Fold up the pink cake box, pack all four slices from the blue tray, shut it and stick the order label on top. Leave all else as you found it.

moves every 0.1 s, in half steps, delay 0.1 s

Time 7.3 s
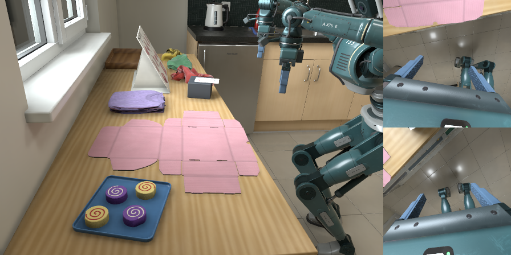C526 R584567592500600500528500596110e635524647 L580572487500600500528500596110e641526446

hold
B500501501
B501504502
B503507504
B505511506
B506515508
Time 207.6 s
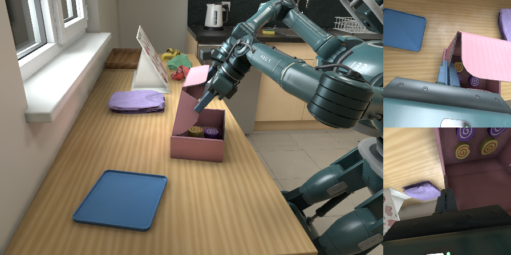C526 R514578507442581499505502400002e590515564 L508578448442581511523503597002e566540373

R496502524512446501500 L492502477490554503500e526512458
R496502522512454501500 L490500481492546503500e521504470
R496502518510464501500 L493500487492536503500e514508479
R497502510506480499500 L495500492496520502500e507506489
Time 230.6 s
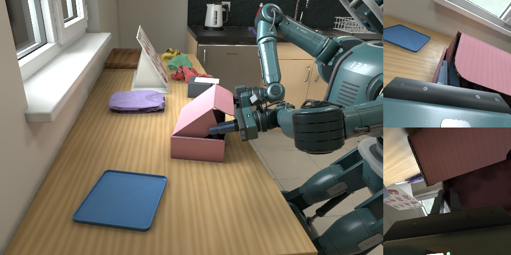C526 R526593502405526516481489402015e574524544 L518594450403525504501490599002e562556377

R544474524496480482500e557446573
R528468544495462466500e614426633
R520470548495456460500e646450658
R516474545493458462500e649490648
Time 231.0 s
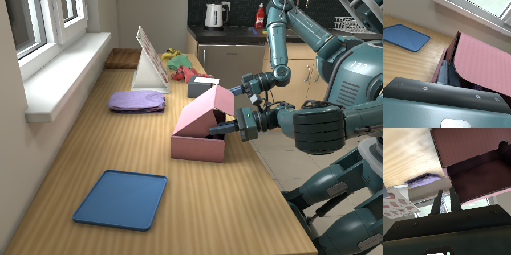C526 R534588509409542497498489401014e587514560 L518594450403525504501489599002e563556377

R501478530489468467500e613506595
R483482514487480471500e562502541
R474486504488488473500e527496512
R476486504488492475500e512496503
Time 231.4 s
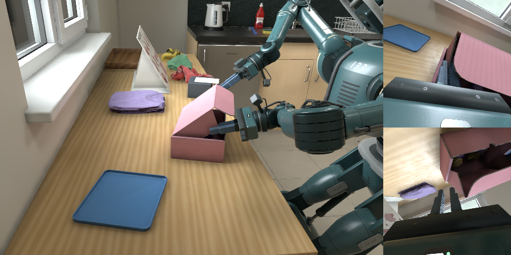C526 R532583514426562474515477404014e612512582 L518594450403525504501490599002e562556377

R478486506488492477500e508494499
R478486506490492477500e502496498
R476486504490492477500e492510503
R474484500486492475500e479538516
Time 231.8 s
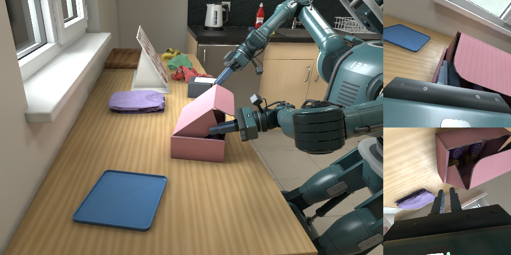C526 R528579515437570466515468407014e613512582 L518594450403525504501490599002e562556377

R474484498483490471500e468560523
R471488492483488467500e457558512
R459500465481490464500e428546480
R446514438476492460500e407538452
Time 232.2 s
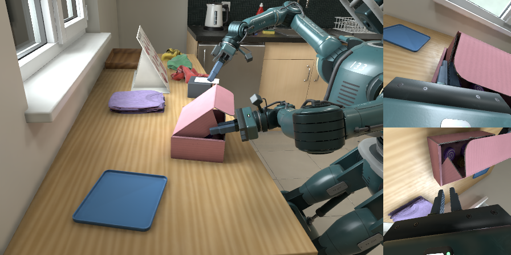C526 R521576514457577453513453413014e606522585 L518594450403525504501490599002e562556377

R446520428474492460500e404538438
R454520436477494466500
R478520460486498481500
R500522482495500492500
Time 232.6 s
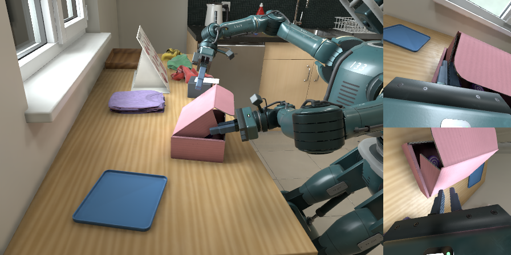C526 R511580499482576438502437422014e587530573 L518594450403525504501490599002e562556377

R510518495498500498500
R510516499
hold
hold
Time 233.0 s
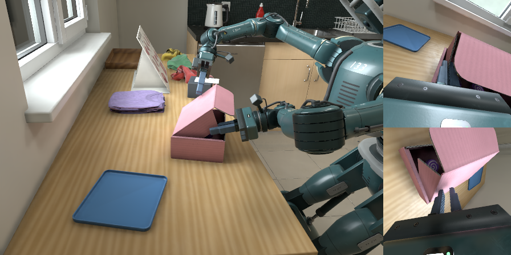C526 R512583498483575437501436423014e585533572 L518594450403525504501490599002e562556377

L498502500500500498512
hold
R502506500
L500498500
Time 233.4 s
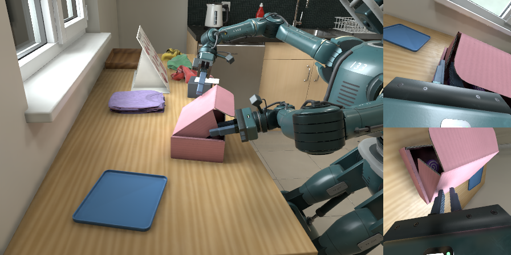C526 R512583498483575437501436423014e585533572 L518595450404526504501490599014e563556377

hold
hold
hold
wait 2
L514496499
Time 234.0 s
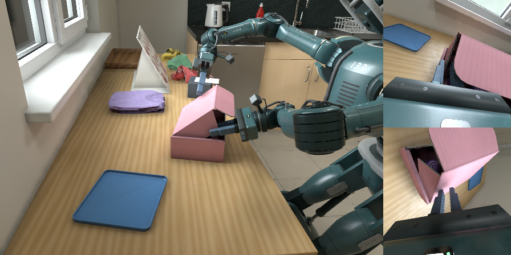C526 R512583498483575437501436423014e585533572 L518594450404526504501490599015e563556377

L534490493
Re500500500 L541484484497506494500e512484477
L538480477493516489500e530468449
L527478468488528479500e559452415
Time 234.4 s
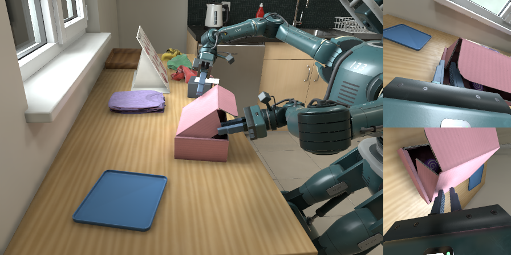C526 R513584498483575437501436423014e585533572 L526591447405530509506492599014e566553371

L515476461483538469500e591442388
L508472459481542468500
L509474465483540469500
L506472481486534475500
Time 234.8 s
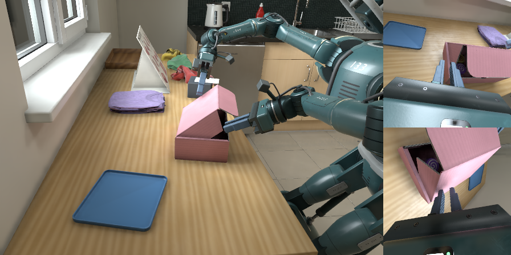C526 R513584498483576437501436423014e585533572 L528587439418551526530500595014e581544354

L506468499484528481500
L505460512476530480500
L508448517470534477500
L511444529468540477500e481452532
